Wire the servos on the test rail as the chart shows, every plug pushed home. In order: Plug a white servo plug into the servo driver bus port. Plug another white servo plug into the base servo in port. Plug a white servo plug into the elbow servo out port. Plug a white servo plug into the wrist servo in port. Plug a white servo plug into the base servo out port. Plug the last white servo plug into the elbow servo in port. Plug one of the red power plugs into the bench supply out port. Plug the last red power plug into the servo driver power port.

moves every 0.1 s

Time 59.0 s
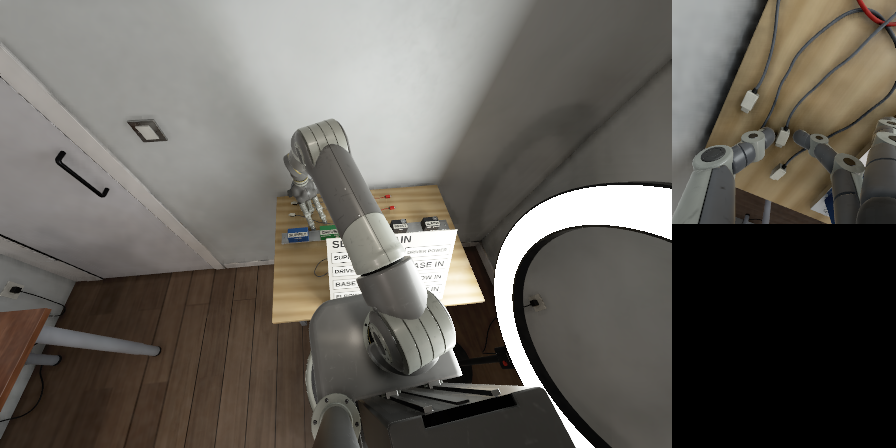C558 R466731416500600500553500415024t500476675i530620661m500523678r470625657e494591352

Ri500505496
Rt500499501i500504496
Rt500503501m500496500
R500501500t500504500m500495500e496501498
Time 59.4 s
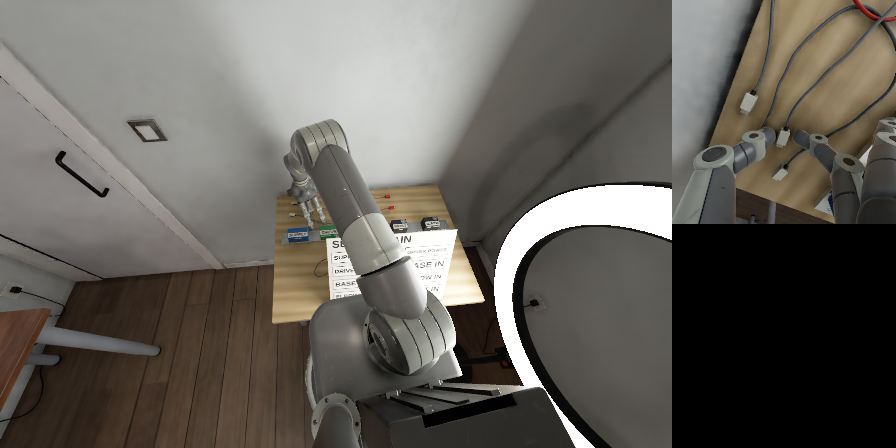C558 R466731416500600500551500414021t500477676i530621660m500521678r470625657e493591352

Rt500505500m500495500e493502497
Rt500505500m500495500
Rt500505500m500495500
Rt500505500m500495500
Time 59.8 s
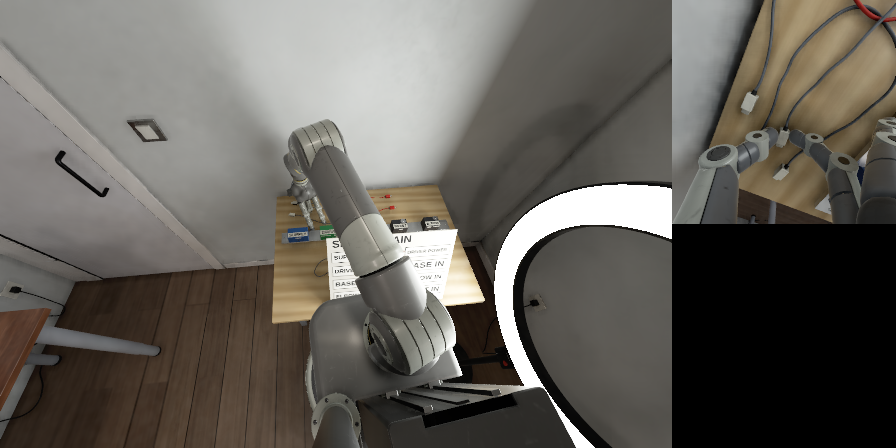C558 R466731416500600501551500414013t500480676i530621661m500516679r470625657e492591351

Rt500503499m500496498
Rt500507497i500501499m500489495r500497503
Rt500512495i500497502m500482492r500493506
Rt500513494i500494505m500481491r500492506
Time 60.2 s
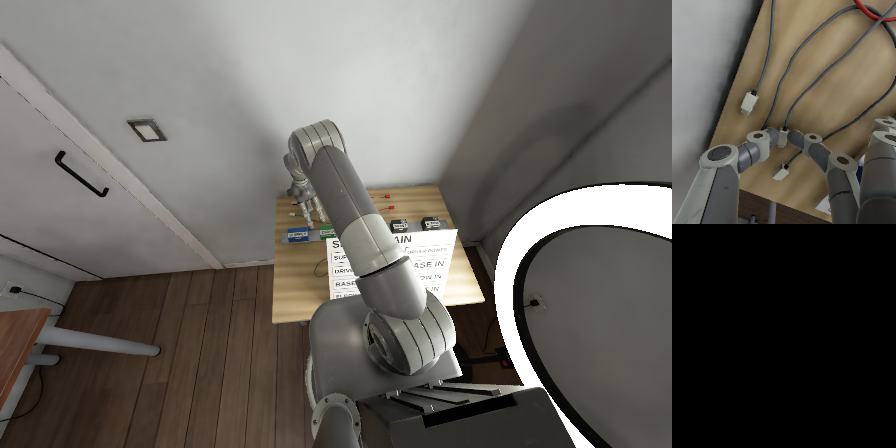C558 R466731416500600500551500414009t500482676i530616664m500514677r470620661e492591351

Rt500513495i500494505m500481492r500492506
Ri500495503r500492506
Ri500496503r500492505
Rt500513495i500496503r500492505
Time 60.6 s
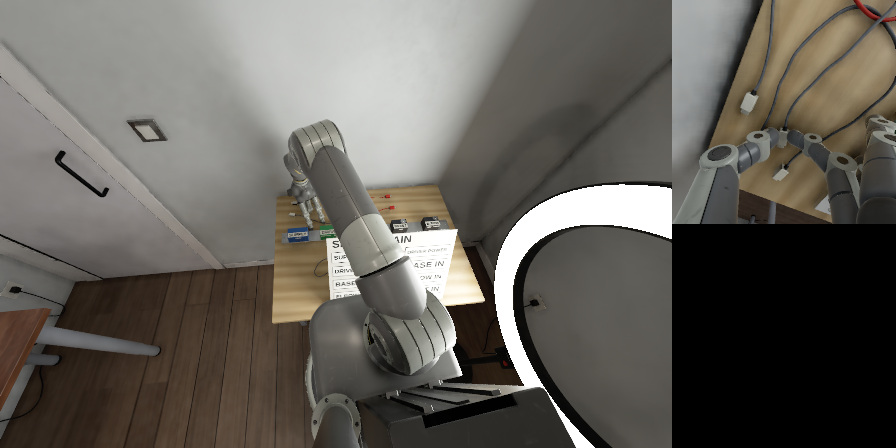C558 R466731416500600500551500414009t500482675i530610669m500514677r470610668e492591351

R500501500500499500500i500495503r500492505
R500501502500497500500i500498501r500492505
R500501505499493500500r500492505
R499500509499489500500i500498501r500493504
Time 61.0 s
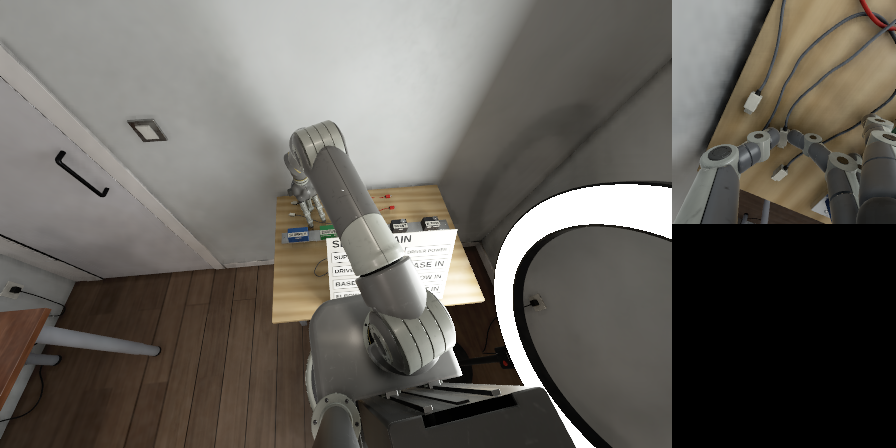C558 R466731418500600500558500418009t500483675i530607671m500514677r470601674e492592352

R499500510500488500500
R499500509500489500500i500496502
R499500506500491500500i500496502
R500500504500495500500t500512495
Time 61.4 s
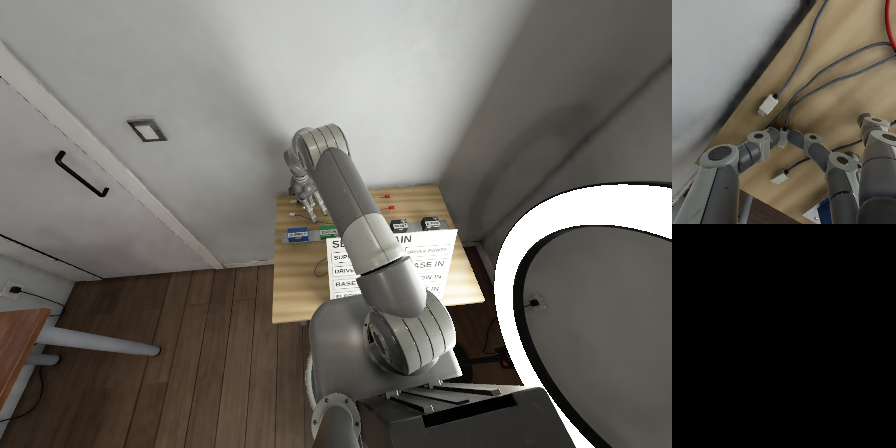C558 R465731421500600500569500428009t500483675i530602673m500514677r470598676e494595354

R500500502t500508497i500505497m500487495r500507496
Rt500499499i500515490m500499498r500519488
Rt500493500i500520486m500507500r500519488
Rt500493501m500508501r500516489
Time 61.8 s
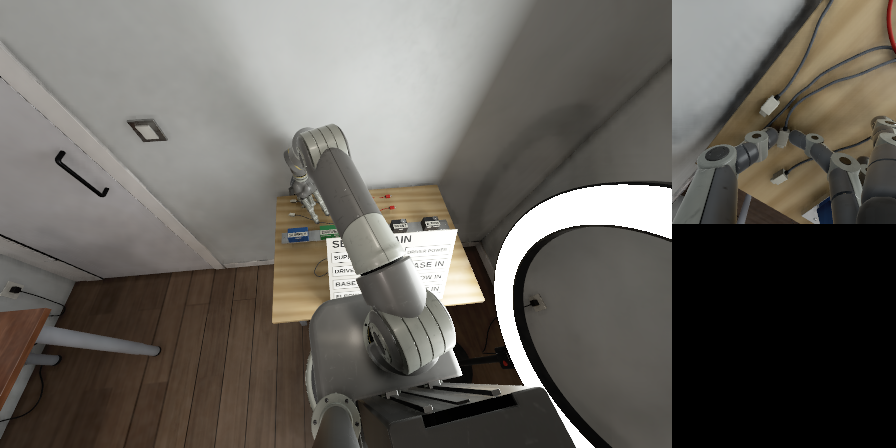C558 R465731421500600500570500428015t500479675i530618663m500518677r470615665e494595354

Rt500493501i500510492m500508502r500512490
Rm500504501
R500500501500499500500t500495501m500501500
hold
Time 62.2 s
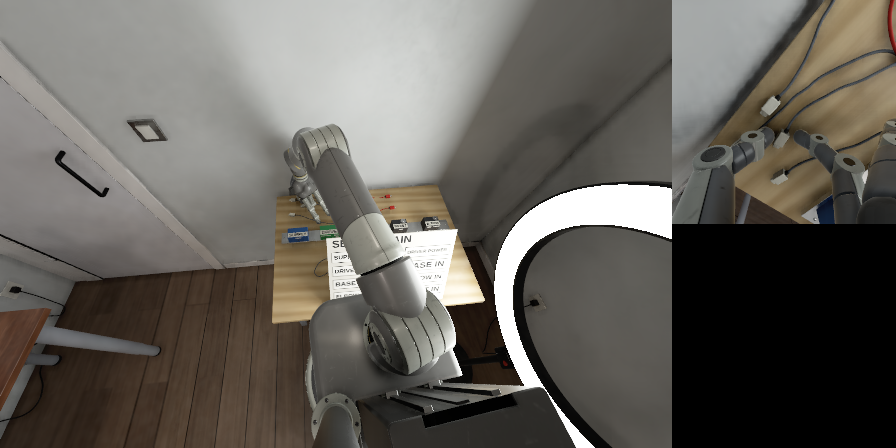C558 R465731421500600500570500429026t500474676i530625657m500523678r470624657e494595354

R500500500
R500499499
R500496500t500499500
R500493500t500501500
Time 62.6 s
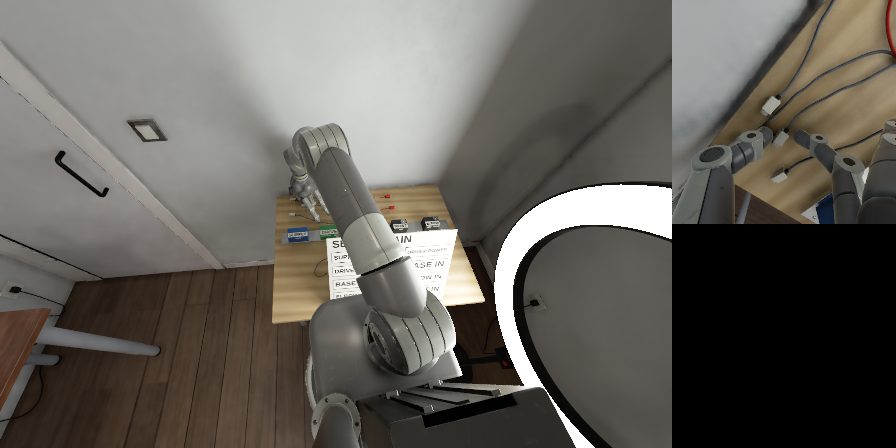C558 R465729421500600500570500429027t500473676i530625657m500523678r470625657e494595354

R500494500500502500500t500502500
R500496499500504500500
R501496498500507500500t500502500
R501494497500509500500
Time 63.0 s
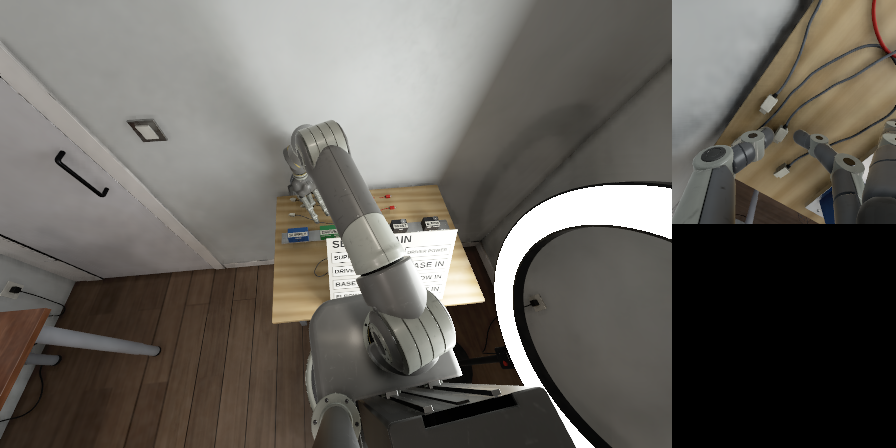C558 R466727420500600500564500423025t500475676i530625657m500523678r470625657e494592353

R501492497500510500500
R500492498500510500500
R500495498500508500500
R500497499500505500500
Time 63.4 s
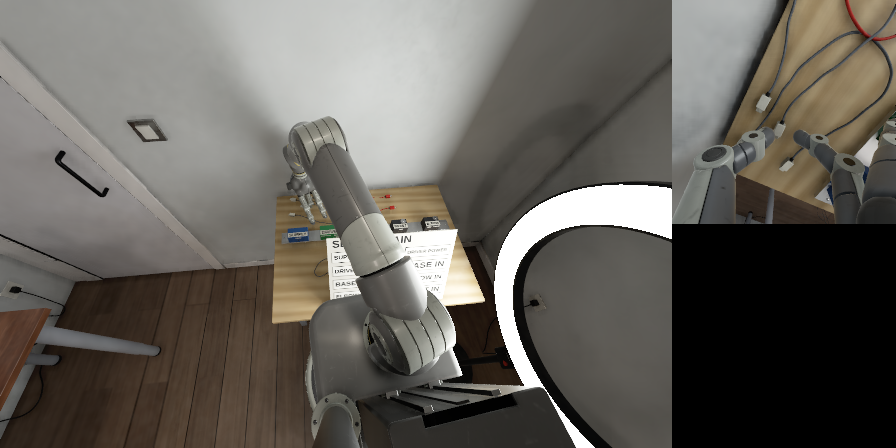C558 R466725420500600500554500416024t500475676i530625657m500523678r470625657e493589351

hold
hold
hold
R500500500500502500500
R500500500500505500500
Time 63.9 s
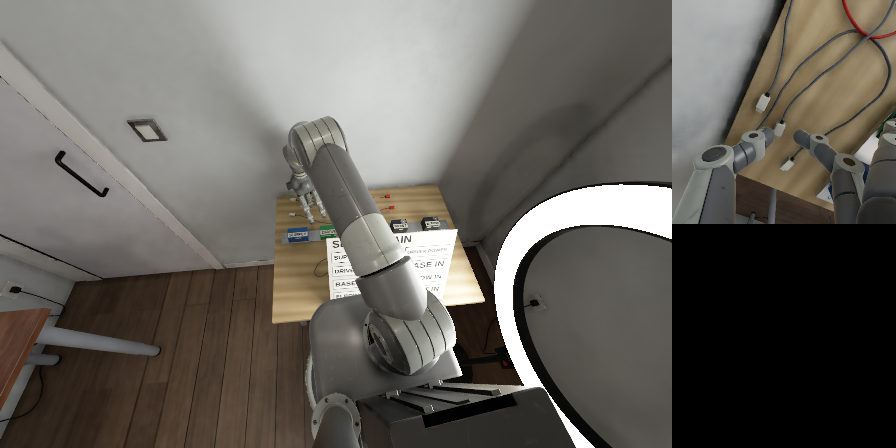C558 R466724420500600500551500414024t500475676i530625657m500523678r470625657e492589351

R499500500500509500500
R499501501500513500500e489503495
R499501501500517500500e482505492
R498501501500518500500e481506491
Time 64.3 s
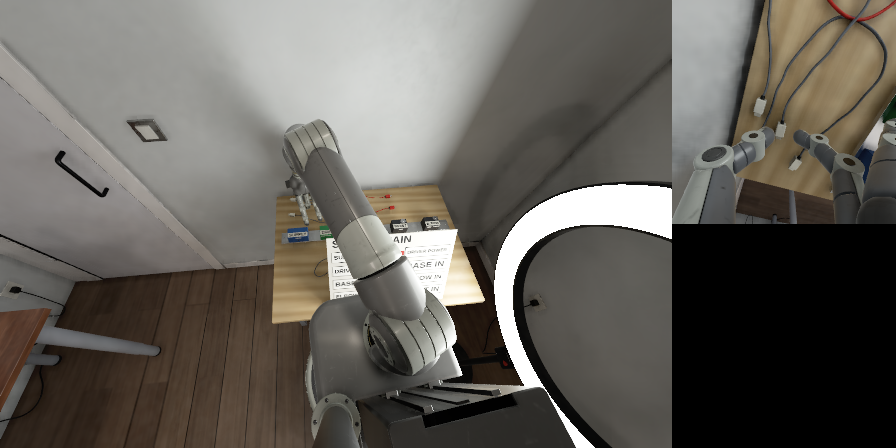C558 R465725420500600500534500406024t500475676i530625657m500523678r470625657e488590349

R498503501500514500500
R499506500500508500500e489508496
R501510500500504500500e490510497
R500512500e493511499
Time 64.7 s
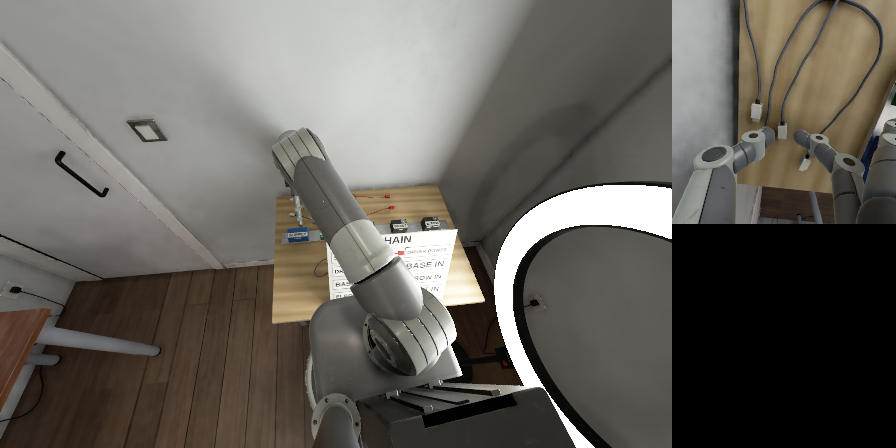C558 R464727420500600500519500402024t500475676i530625657m500523678r470625657e482594347

R500512500e496510500
R500508500t500505500m500496500e496507499
R500505499t500506500m500495500e497504499
Rm500495500
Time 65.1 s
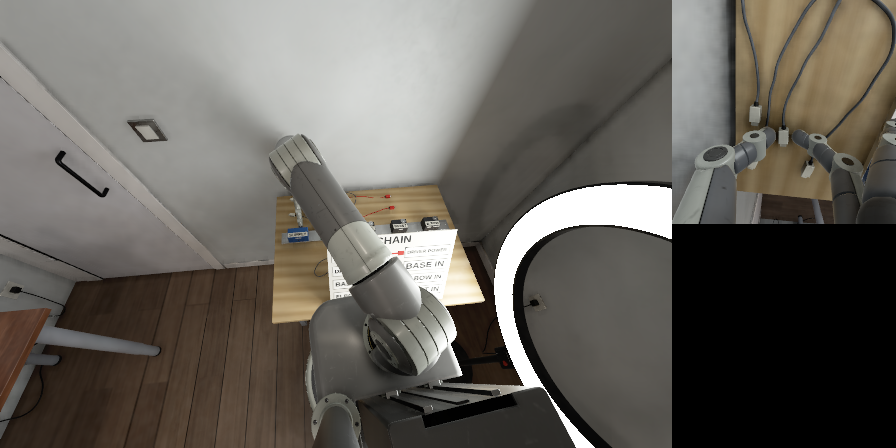C558 R464730421500600501519501402020t500477676i530625657m500520678r470625657e481597347

R501504498t500500499m500495500
Rm500495500
Rm500495500
Rm500495500
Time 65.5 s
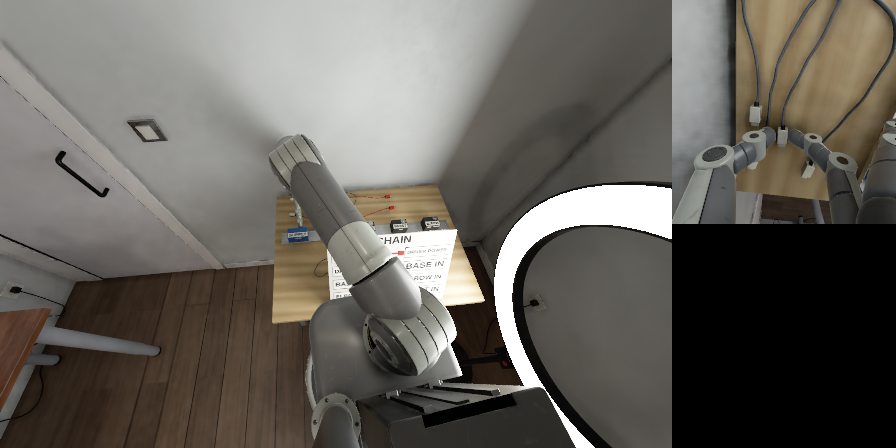C558 R464731421500600501519501402015t500477676i530625657m500514678r470625657e481597347

Rt500499501m500494500
Rm500494500
Rt500499500m500499499
Rt500506498i500499501m500491496r500498502
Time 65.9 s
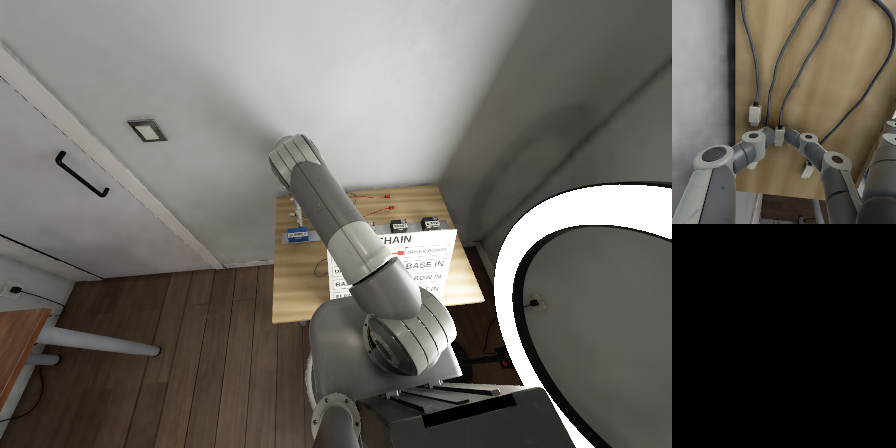C558 R464731421500600501519501402011t500476676i530625657m500510679r470625657e481597347

Rt500511496i500495504m500484492r500494505
Rt500515495i500491508m500479490r500493506
Rr500492506
Ri500492506m500482491r500492506
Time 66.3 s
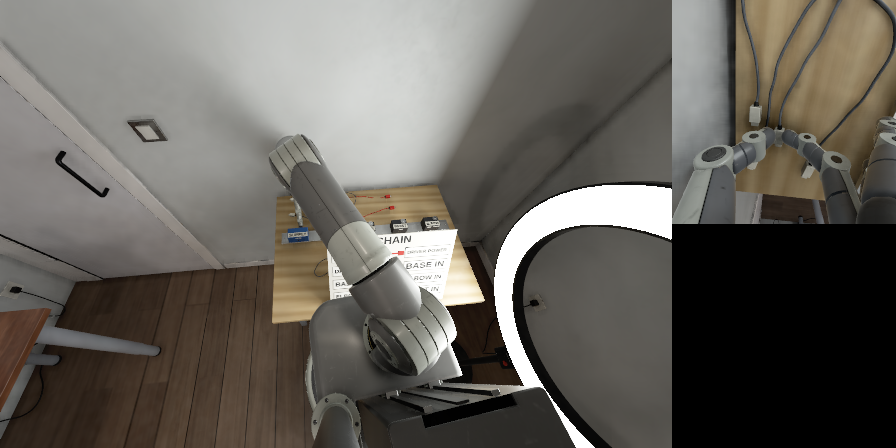C558 R464731421500600501519501402007t500477675i530617663m500507677r470618662e481597347

Ri500492506r500492506
Ri500492506r500492505
Ri500492505r500492505
Ri500497502r500492505
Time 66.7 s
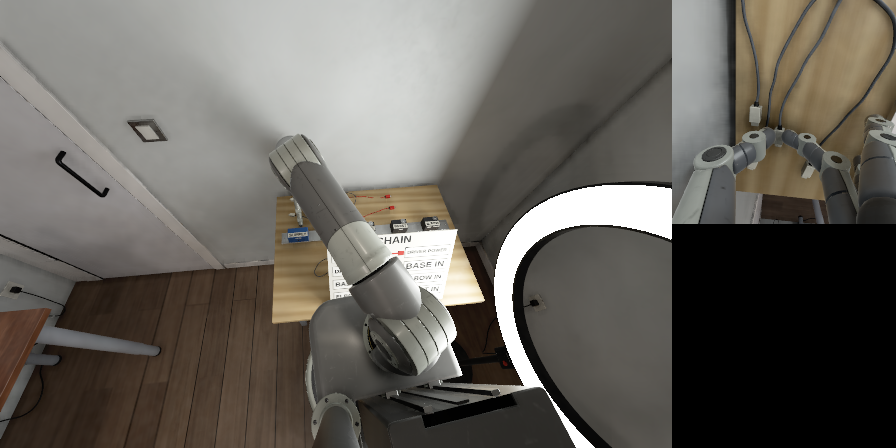C558 R464731421500600501519501402007t500477675i530608670m500507677r470608669e481597347

Ri500499501r500492505
Ri500498501r500492504
Ri500499500r500492504
hold
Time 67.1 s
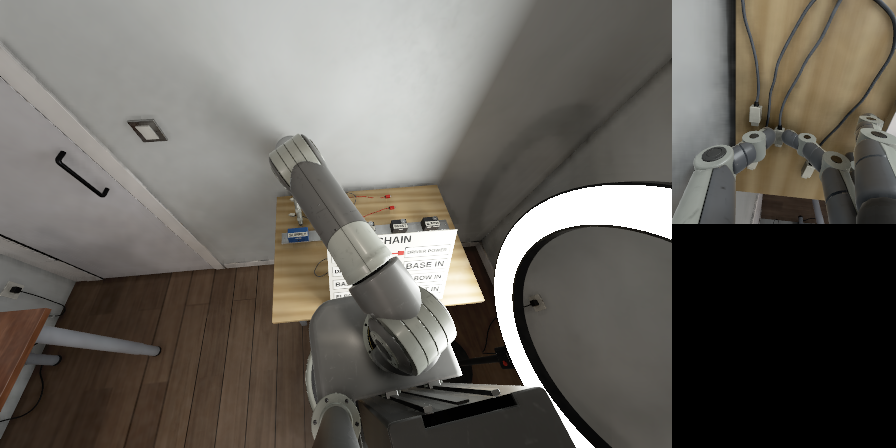C558 R464731421500600501519501402007t500477675i530602674m500507677r470598674e481597347

hold
R501500498
R501497498e496499496
R501497496t500512496i500507495m500485493e494499496
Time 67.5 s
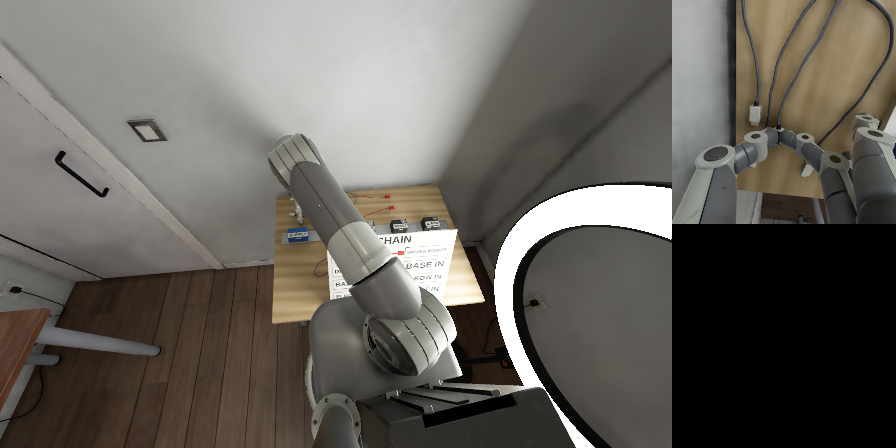C558 R464729420500600501519501402000t500482674i530601675m500502675r470595676e480596346

R500500493t500504499i500509494m500495498r500502499e494498495
Rt500502500i500511493m500498499r500506497
Rt500503500i500511493m500495499r500507496
Rt500498501i500520484m500502502r500527482
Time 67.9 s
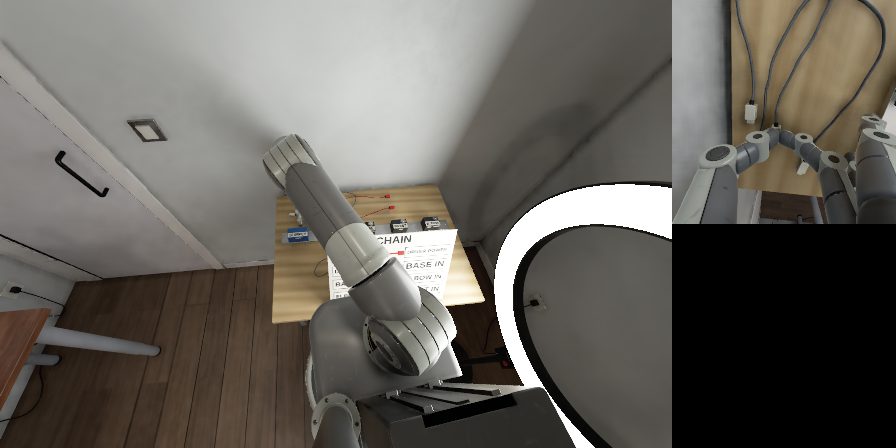C558 R464729419500600500519500402000t500482674i530606672m500502675r470599674e478596345

Rt500503499i500514489m500495498r500519488
Rt500509497i500505496m500486493r500505497
Rt500510497i500497502m500484492r500492506
R501502499i500495504m500486493
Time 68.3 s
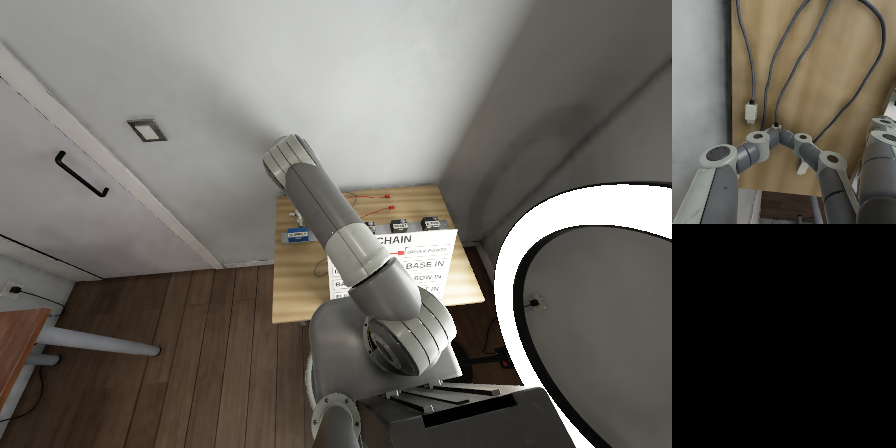C558 R464729419500600500519500402000t500483674i530614666m500501675r470614666e478596345

R501501497i500496503r500492505
R501501496t500500501i500513489m500500501r500513490e496500497
R501501496t500505499i500511492m500493497r500509493e493501495
R501501495t500510496i500504496m500486492r500499500e494501496
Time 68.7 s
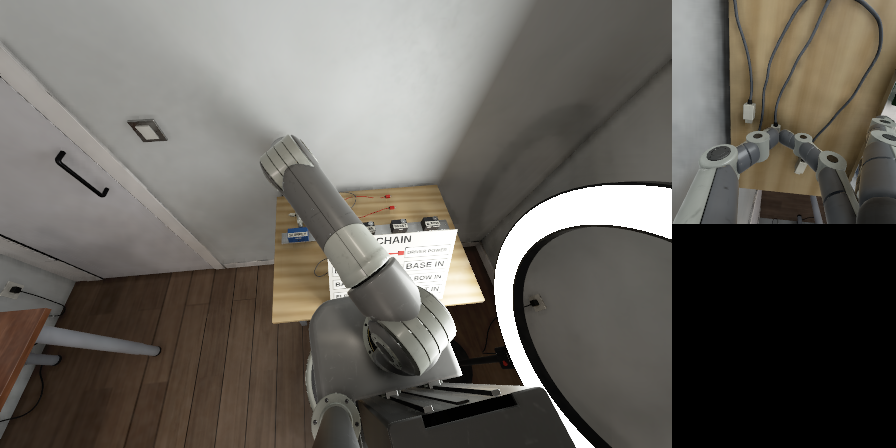C558 R465729418500600500519500402000t500482675i530617664m500502676r470618663e477596343

R501502495i500496503m500485491r500492506
R501502496i500492506m500485492r500492505
Rt500510496i500492505r500492505
R500501498i500494504m500486493r500493504
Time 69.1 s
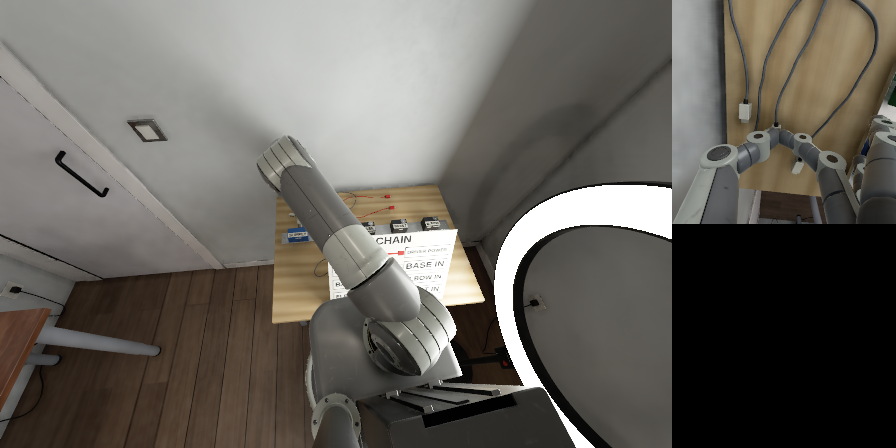C558 R465729417500600500519500402000t500483675i530611668m500501676r470608669e476595342

R500497499t500508498i500501499m500493496r500501500
R500494501t500503500i500511492m500505500r500512492
R500491503t500496501i500515489m500518502r500517488
R500491504t500494501i500512490m500517502r500514489
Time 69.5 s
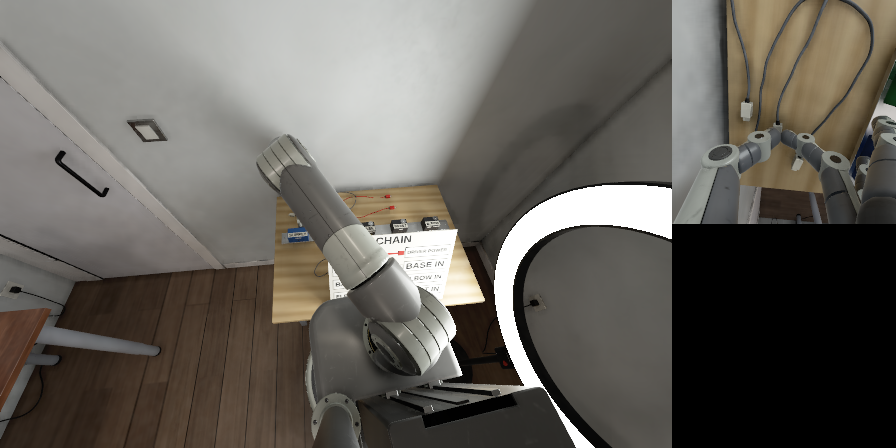C558 R465727417500600500519500402001t500484675i530618662m500507676r470616664e476594342

R499493506r500508493
R499496506500501500500r500504496
R499498504t500499500r500503497
Rr500502499
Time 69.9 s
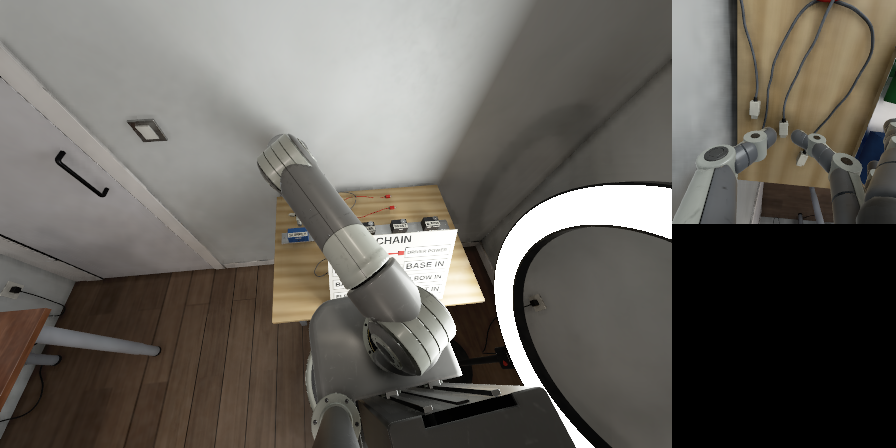C558 R464725419500600500518500402019t500478676i530624657m500520678r470624658e476594342

hold
hold
R501503501
R501507501500499500500
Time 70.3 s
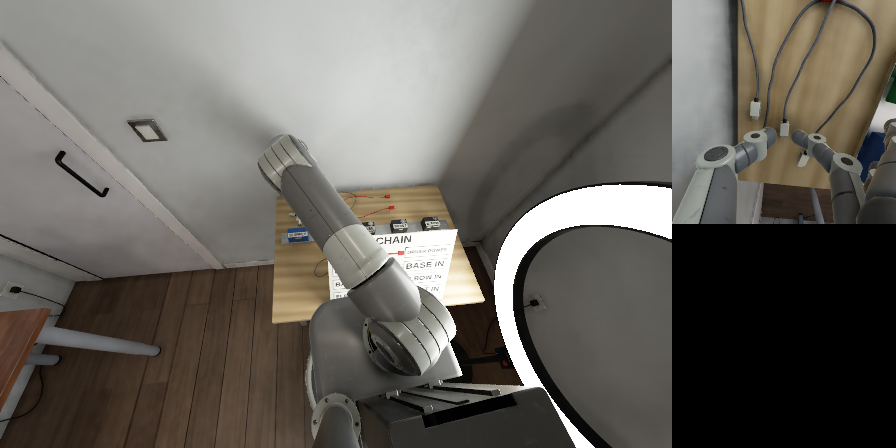C558 R464725419500600500518500402019t500478676i530624657m500520678r470625657e477595343

R501511501
R501513501
R501512500
R500509500
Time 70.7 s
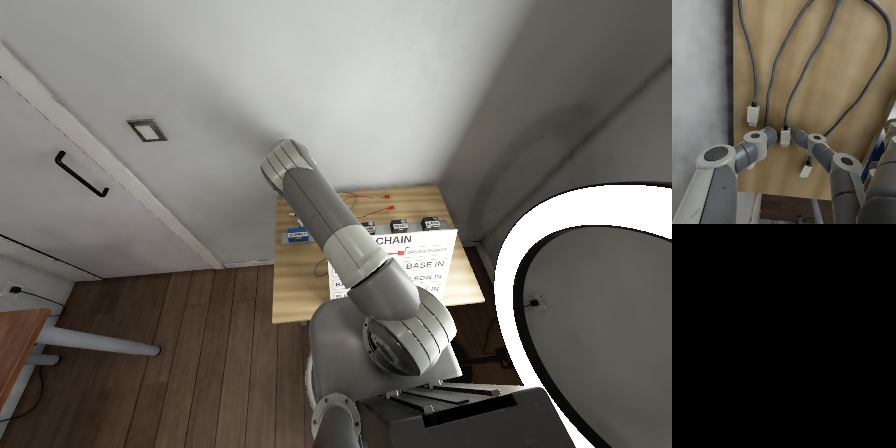C558 R465731420500600500519500402019t500478676i530624657m500520678r470625657e477599344

hold
hold
hold
Rt500503500m500496500
Rt500504500m500495500
